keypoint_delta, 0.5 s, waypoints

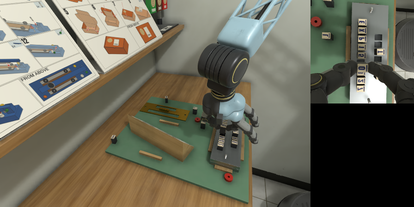R 205 407 435, 24 93 28, 89 -9 -44, 13, tips 0 -20 176, 30 95 176, 0 17 177, -30 95 176. Camera 511, -4 56 83, 100 8 0

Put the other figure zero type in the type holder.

R503505500511498495488500508t500506498i500499500m500491496r500499500
